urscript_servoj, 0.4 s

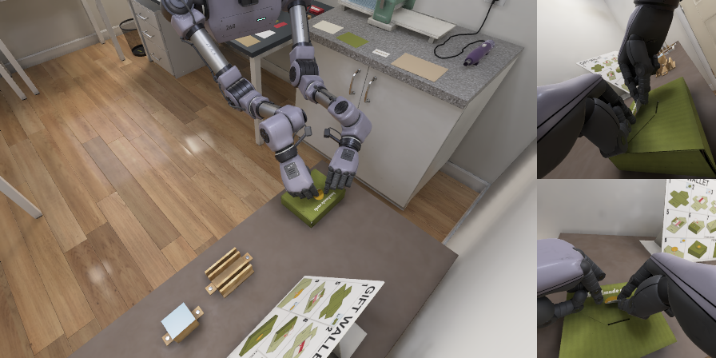R joints 36 -17 75 -11 -65 31, 701 -93 59, 18 39 -90, 95 -31 6, 0, tips 15 41 124, 21 49 125, 5 45 62, -12 43 56, -28 40 51. L joints 42 -16 62 39 -56 -52, 708 -43 48, 30 -43 -85, -56 64 -53, 0, tips 21 -44 80, 20 -47 124, 5 -44 75, -11 -40 66, -27 -37 60. Torso joints 443. Base. Camera 1095 -438 765, -56 28 -78, 47 88 -2
servoj([0.6365, -0.3044, 1.3028, -0.1947, -1.1398, 0.5423]) # right
rq_move(255) # right
set_thumb([0.015, 0.041, 0.124]) # right
set_index([0.021, 0.049, 0.125]) # right
set_middle([0.005, 0.045, 0.062]) # right
set_ring([-0.012, 0.043, 0.056]) # right
set_little([-0.028, 0.040, 0.051]) # right
servoj([0.7243, -0.2787, 1.0836, 0.6849, -0.9788, -0.9012]) # left
rq_move(255) # left
set_thumb([0.021, -0.044, 0.080]) # left
set_index([0.020, -0.047, 0.124]) # left
set_middle([0.005, -0.044, 0.075]) # left
set_ring([-0.011, -0.040, 0.066]) # left
set_little([-0.027, -0.037, 0.060]) # left
set_torso([0.443])
set_base([0.000, 0.000, 0.0000])

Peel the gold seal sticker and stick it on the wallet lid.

servoj([0.6213, -0.3042, 1.3093, -0.1943, -1.1315, 0.5387]) # right
set_thumb([0.019, 0.049, 0.122]) # right
set_index([0.020, 0.039, 0.121]) # right
set_middle([0.005, 0.045, 0.063]) # right
set_little([-0.027, 0.040, 0.051]) # right
servoj([0.7226, -0.2786, 1.0832, 0.6837, -0.9782, -0.9029]) # left
set_thumb([0.021, -0.044, 0.081]) # left
set_index([0.020, -0.044, 0.123]) # left
set_middle([0.005, -0.043, 0.075]) # left
set_base([0.000, 0.000, 0.0001])
